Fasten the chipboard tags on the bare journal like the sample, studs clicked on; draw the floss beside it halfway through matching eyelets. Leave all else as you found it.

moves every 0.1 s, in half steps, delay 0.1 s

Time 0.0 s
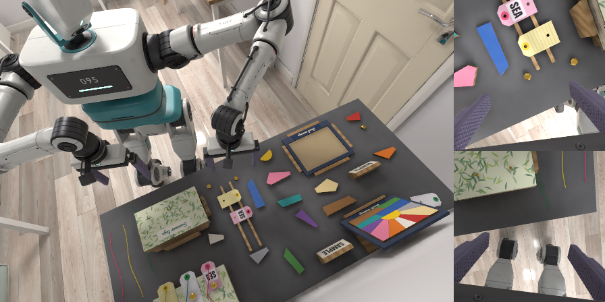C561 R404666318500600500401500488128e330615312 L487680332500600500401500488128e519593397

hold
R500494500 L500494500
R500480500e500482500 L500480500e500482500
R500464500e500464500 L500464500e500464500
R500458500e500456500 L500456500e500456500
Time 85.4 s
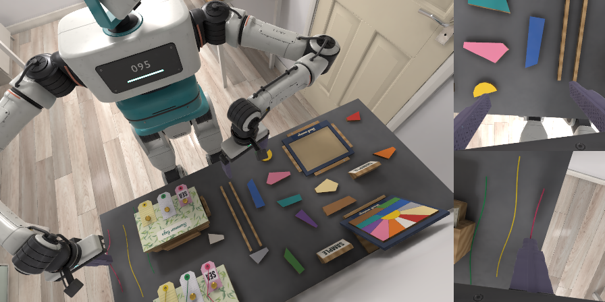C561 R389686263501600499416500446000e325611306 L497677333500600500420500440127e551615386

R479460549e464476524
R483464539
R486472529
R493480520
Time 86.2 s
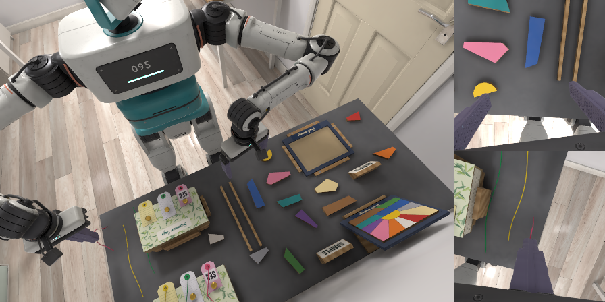C561 R383674275501600500416500446000e317606311 L497677333500600500420500440127e551615386

R500490500
R500492500
R500494500
R500496500
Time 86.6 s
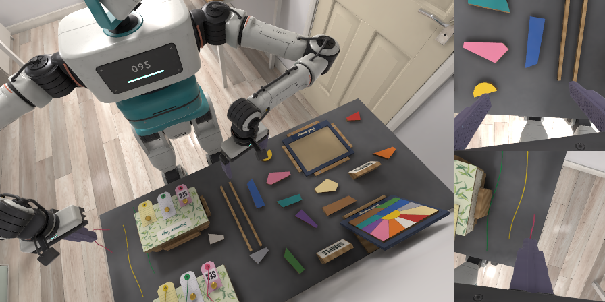C561 R383672275500600500416500446000e317606311 L497677333500600500420500440127e551615386

R500496500
hold
R500500500
hold
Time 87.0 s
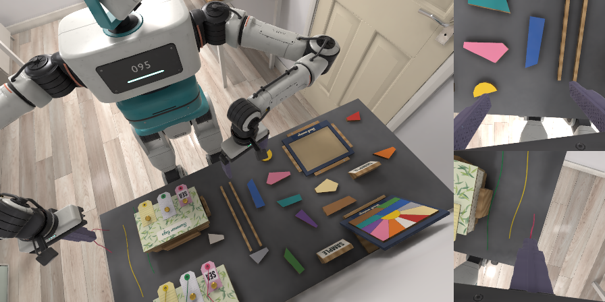C561 R383671275501600500416500446000e317606311 L497677333500600500420500440127e551615386

hold
hold
hold
hold
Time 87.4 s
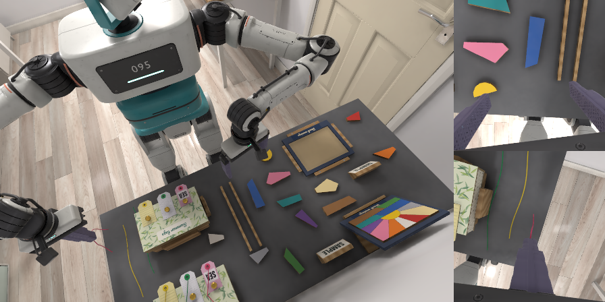C561 R383671275501600500416500446000e317606311 L497677333500600500420500440127e551615386

hold
hold
hold
hold
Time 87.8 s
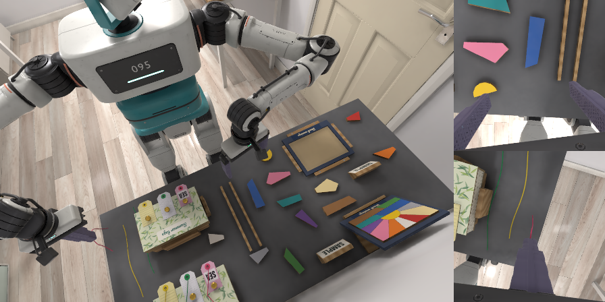C561 R383671275501600500416500446000e317606311 L497677333500600500420500440127e551615386

hold
hold
hold
hold
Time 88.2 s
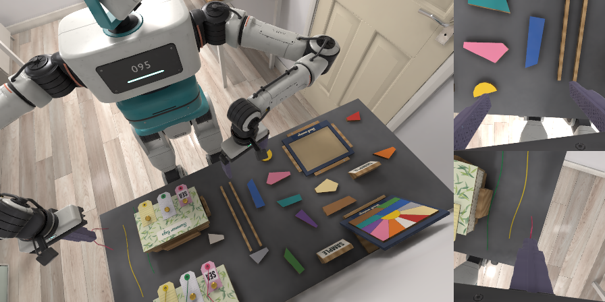C561 R383671275501600500416500446000e317606311 L497677333500600500420500440127e551615386

hold
hold
hold
hold
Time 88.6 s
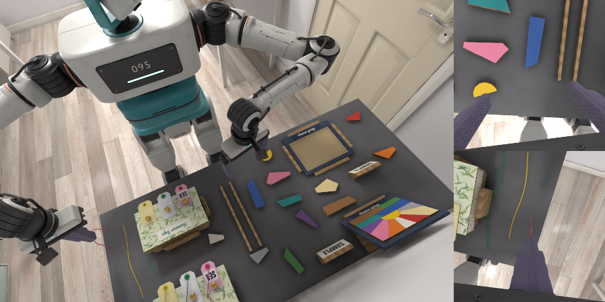C561 R383671275501600500416500446000e317606311 L497677333500600500420500440127e551615386

hold
hold
hold
hold
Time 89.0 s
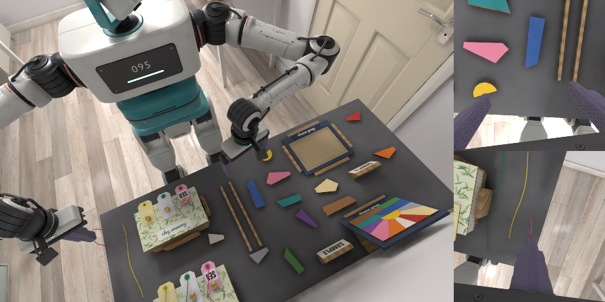C561 R383671275501600500416500446000e317606311 L497677333500600500420500440127e551615386

hold
hold
hold
hold
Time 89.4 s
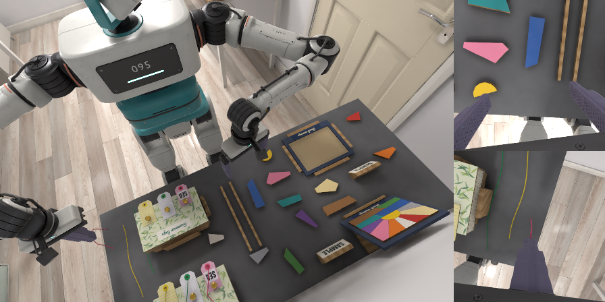C561 R383671275501600500416500446000e317606311 L497677333500600500420500440127e551615386

hold
hold
hold
R500498500
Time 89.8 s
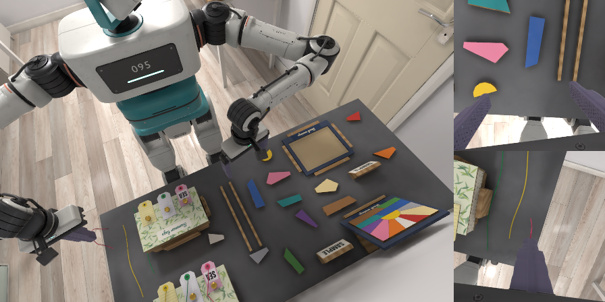C561 R383671275501600500416500446000e317606311 L497677333500600500420500440127e551615386

R500492502
R504484502
R510472507500502502500
R519464511
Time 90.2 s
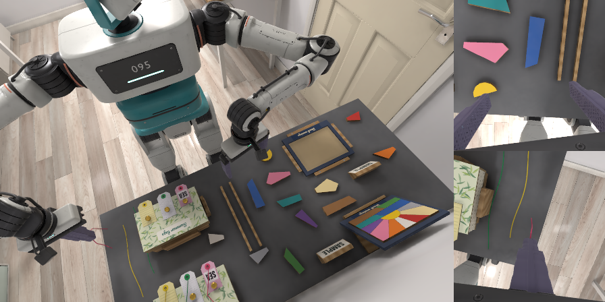C561 R383670275501600500416500446000e317605311 L497677333500600500420500440127e551615386

R531454518500504500500
R540448527500508500500
R552444534500510500500
R562446538502510500500
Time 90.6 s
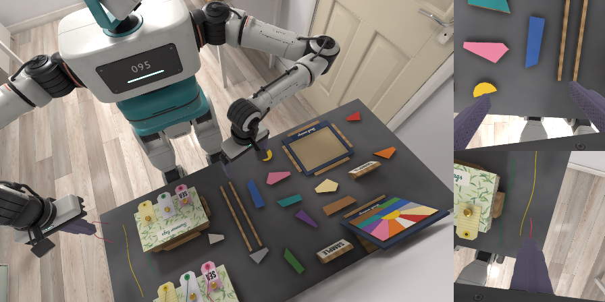C561 R391658280500600499413500450000e323601307 L497677333500600500420500440127e551615386

R571452545502512500500
R577462549500514500500e562470468
R581472551500514500500
R585480554502514500500
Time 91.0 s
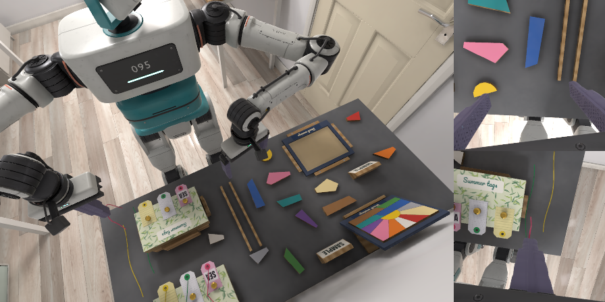C561 R407648290499600499409499459000e336595300 L497677333500600500420500440127e551615386

R586488556502514500500
R587494554500516498500
R583498554500516498500
R577498549500514498500e577480491
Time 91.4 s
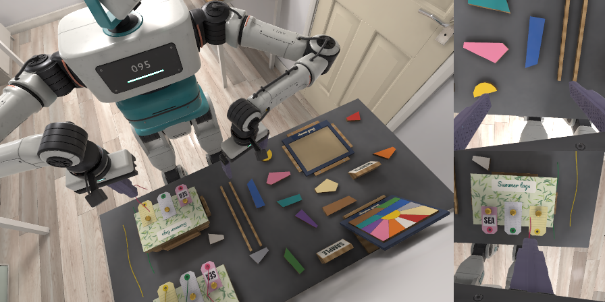C561 R424646301499600500405499468000e350593296 L498677333500600500420500440127e551615386

R565500540500510498500
R550500531500508498500
R535500522502506498500
R523500514502504500500
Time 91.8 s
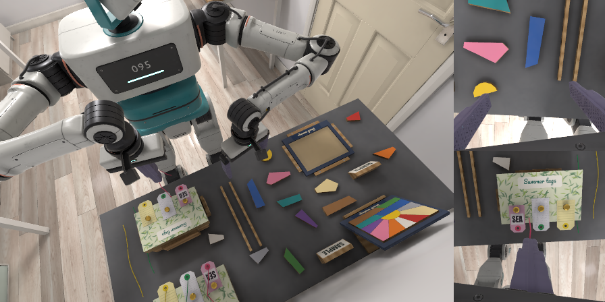C561 R439646311500600500403500477000e367589294 L497677333500600500420500440127e551615386

R513500509500502500500
hold
hold
R500500500
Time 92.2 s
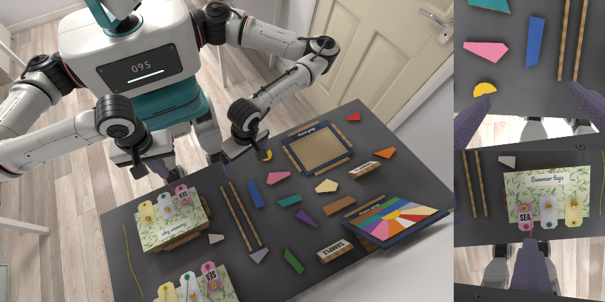C561 R441646313499600500402499479000e369589295 L498677333500600500420500440127e551615386

hold
hold
hold
hold
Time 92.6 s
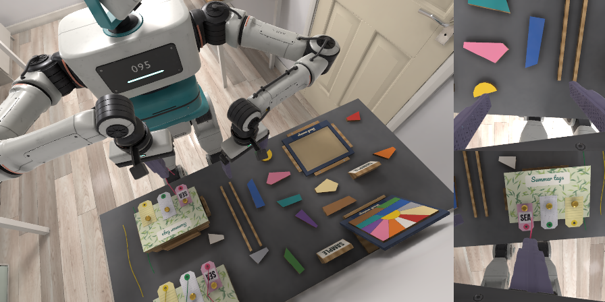C561 R441646313500600500402500479000e369589295 L497677333500600500420500440127e551615386

hold
hold
hold
hold
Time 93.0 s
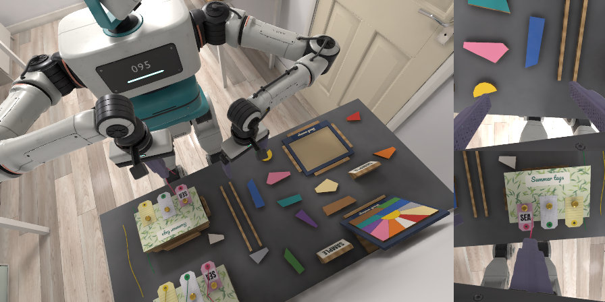C561 R441646313500600500402500479000e369589295 L497677333500600500420500440127e551615386

hold
hold
hold
hold
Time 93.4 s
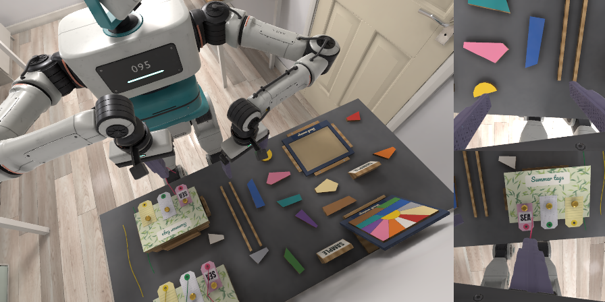C561 R441646313500600500402500479000e369589295 L497677333500600500420500440127e551615386

hold
hold
hold
hold
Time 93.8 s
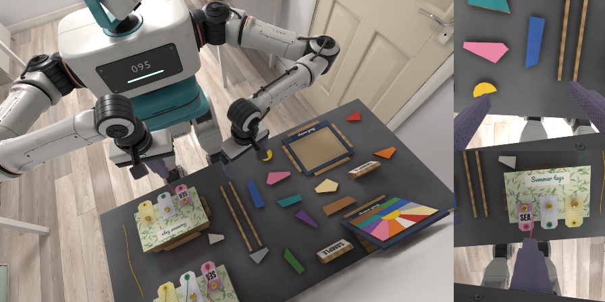C561 R441646313500600500402500479000e369589295 L497677333500600500420500440127e551615386

hold
hold
hold
hold
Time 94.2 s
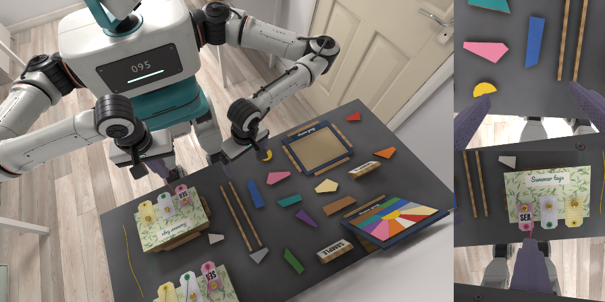C561 R441646313500600500402500479000e369589295 L497677333500600500420500440127e551615386

hold
hold
hold
hold
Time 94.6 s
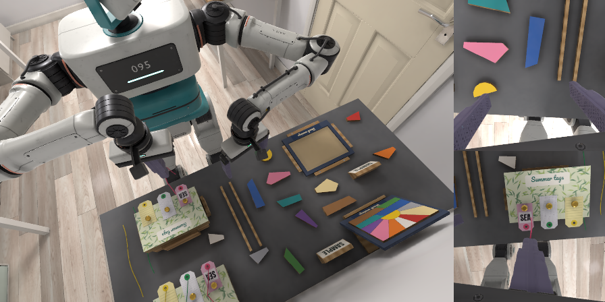C561 R441646313500600500402500479000e369589295 L497677333500600500420500440127e551615386

hold
hold
hold
hold
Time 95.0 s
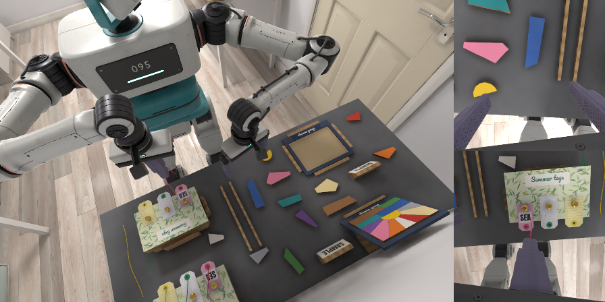C561 R441646313500600500402500479000e369589295 L497677333500600500420500440127e551615386

hold
hold
hold
hold
hold
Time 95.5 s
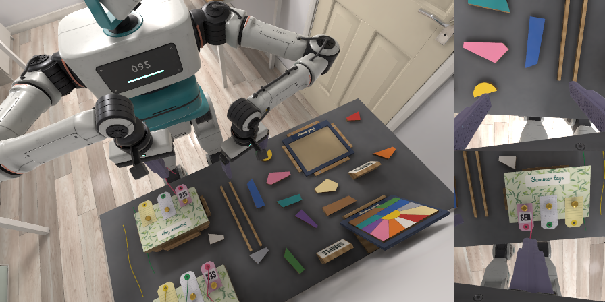C561 R441646313500600500402500479000e369589295 L497677333500600500420500440127e551615386

hold
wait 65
R500500496
R503500492
R505502488
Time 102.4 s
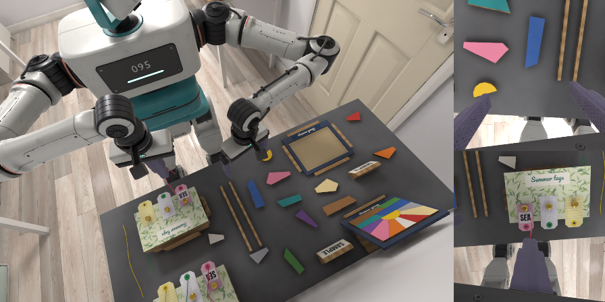C561 R441646313500600500402500479000e369589295 L497677333500600500420500440127e551615386

R507504482
R508504476
R510504473
R510508473
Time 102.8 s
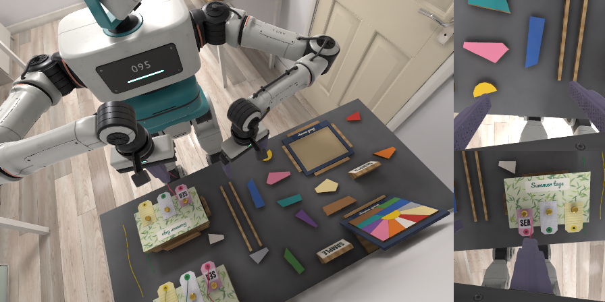C561 R443647308500600500402500479000e370590294 L497677333500600500420500440127e551615386

R508510476
R507514482
R505516486
R503520492
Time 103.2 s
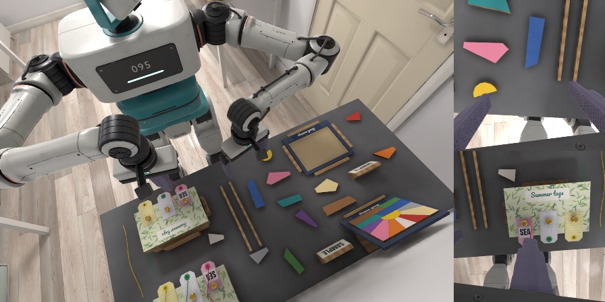C561 R445649303500600500402500479000e371592294 L497677333500600500420500440127e551615386

R500524496
R500526500
R502526500500500498500
R502526498
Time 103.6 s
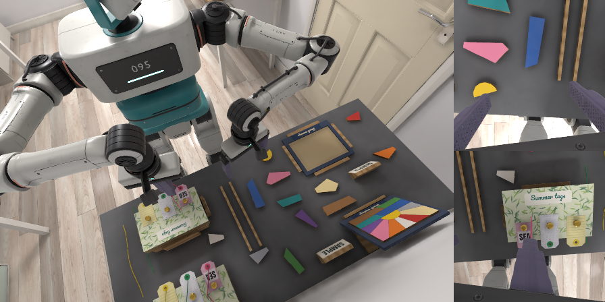C561 R445654303500600500402500479000e371594294 L497677333500600500420500440127e551615386

R500528494
R501528492
R503528492
R502528496
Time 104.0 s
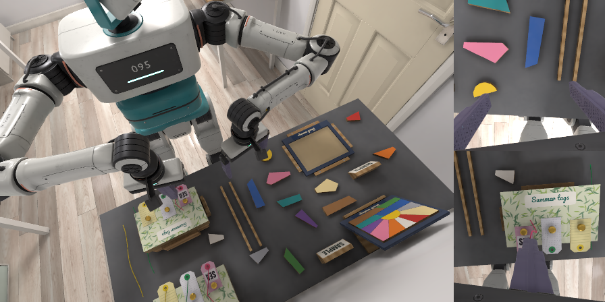C561 R445661301500600500402500478000e371598293 L497677333500600500420500440127e551615386

R502530502
R499534510
R497536518
R495534522
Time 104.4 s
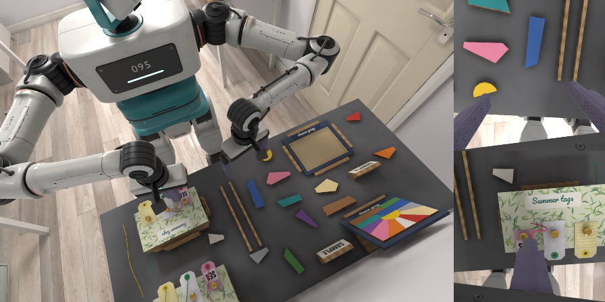C561 R446667302500600500402500479000e371601293 L497677333500600500420500440127e551615386

R495532522
R495530522
R497528520
R497524516
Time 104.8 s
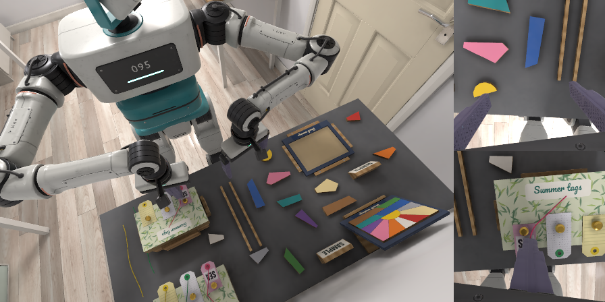C561 R444675307500600500402500479000e370605293 L497677333500600500420500440127e551615386

R497518512
R499510508
R500506506
hold
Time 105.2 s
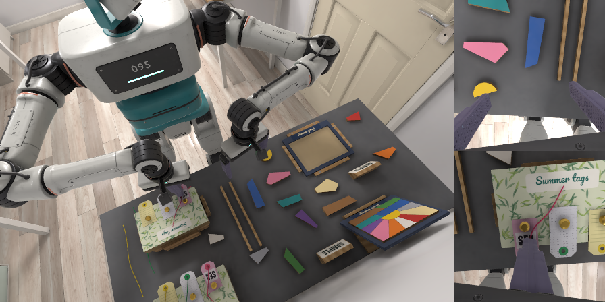C561 R444678310500600500402500479000e370607293 L497677333500600500420500440127e551615386

hold
hold
hold
hold
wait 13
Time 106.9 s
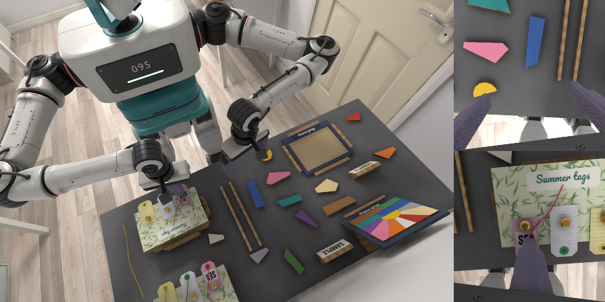C561 R444678310500600500402500479000e370607293 L497677333500600500420500440127e551615386

hold
hold
R500502500500500500515
hold
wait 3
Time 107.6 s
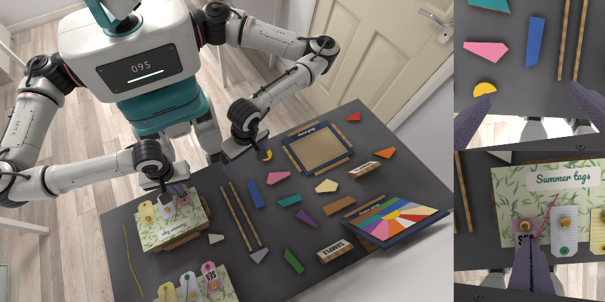C561 R444679310500600500402500479015e370607293 L497677333500600500420500440127e551615386

hold
hold
hold
hold
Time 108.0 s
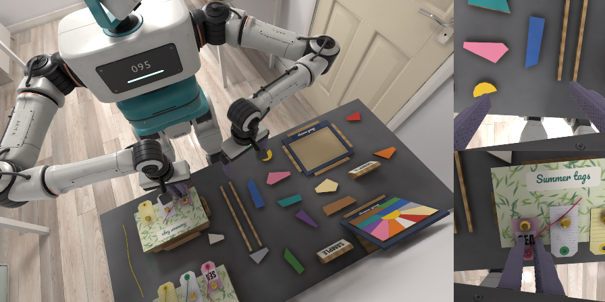C561 R444679310500600500402500479015e370607293 L497677333500600500420500440127e551615386

hold
hold
hold
hold
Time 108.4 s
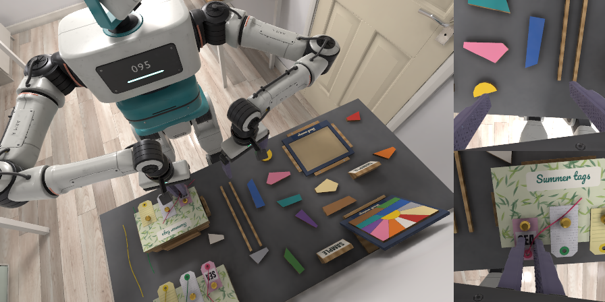C561 R444679310500600500402500479015e370607293 L497677333500600500420500440127e551615386

R498486498
R495474492
R484470469500496500500
R468472444500490500500e462476501
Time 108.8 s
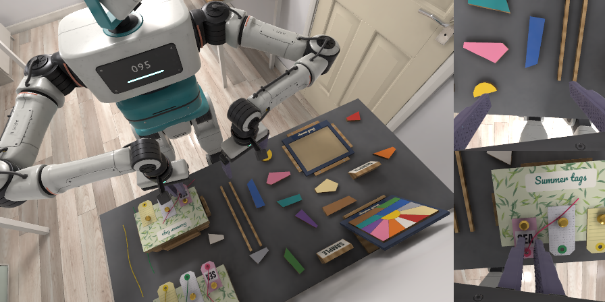C561 R443675308501600500402501478015e368605293 L497677333500600500420500440127e551615386

R451482417500488500500 Le500498500
R443494398500486500500
R437500390500484500500
R437502390500484502500
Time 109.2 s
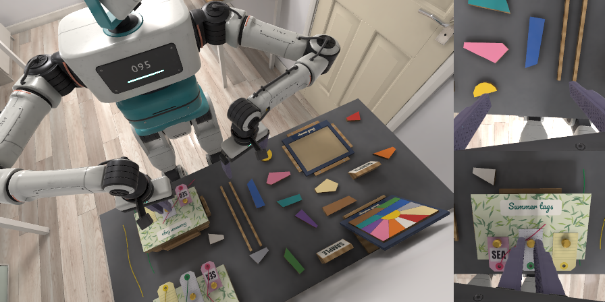C561 R434672292501600500405501470015e358602293 L497677333500600500420500440127e551615386

R439502392498484500500
R443510398498484500500
R453528419498486500500
R468546444498490502500
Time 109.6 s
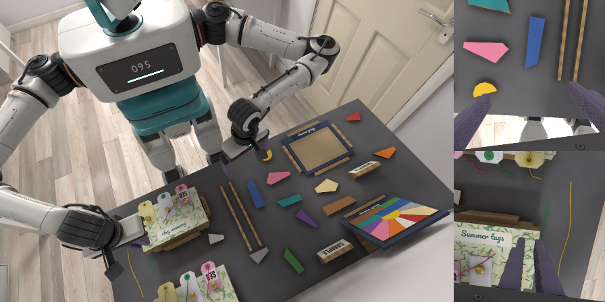C561 R419673266501600501409501458015e350604295 L497677333500600500420500440127e551615386

R484548471
R497538490
R500520498
hold
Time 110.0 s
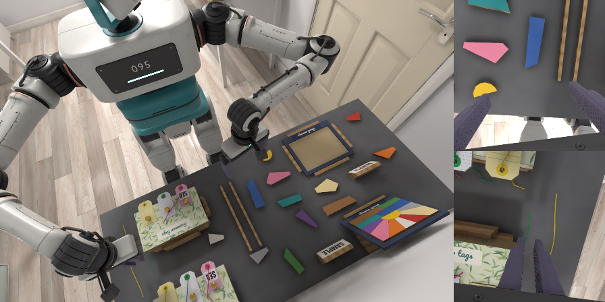C561 R416683260500600501411500455015e350608295 L497677333500600500420500440127e551615386

hold
hold
R502506498500498500497
R506514494500498500496
R509524493500498500500
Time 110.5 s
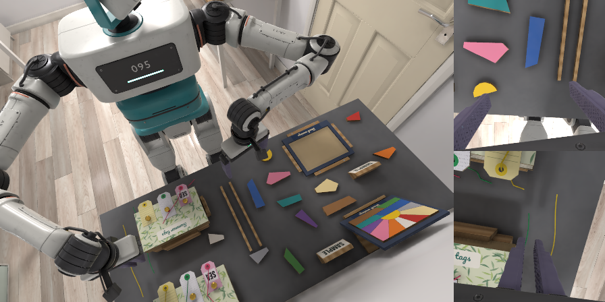C561 R417684260500600500411500454014e351609295 L497677333500600500420500440127e551615386

R509530493500496500500
R506538494
R504542496500498498500
R502544498
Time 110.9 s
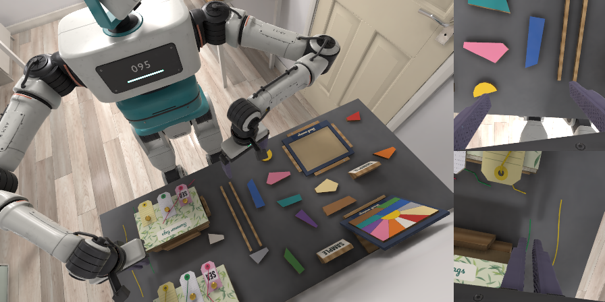C561 R418690258500600500412500452011e353611294 L497677333500600500420500440127e551615386

R500542498
R500534500
R500524500
R500516500
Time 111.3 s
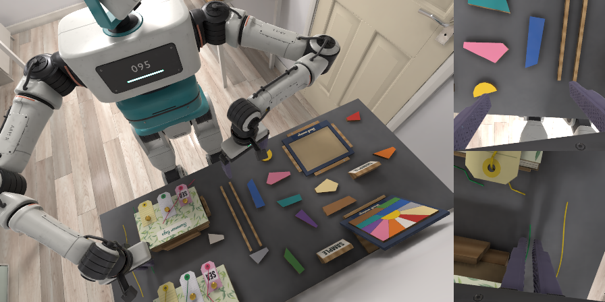C561 R418699258500600501412501452011e355616295 L497677333500600500420500440127e551615386

R500510500
hold
hold
R492502499500502500500
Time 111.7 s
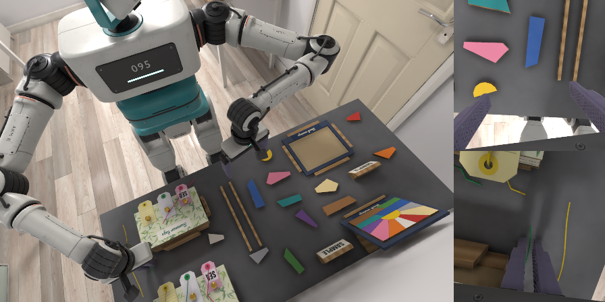C561 R418701258501600500412501452011e355616295 L497677333500600500420500440127e551615386

R484502499500506500500
R476502500500508502500
R471502508500508502500
R473502516500506500500
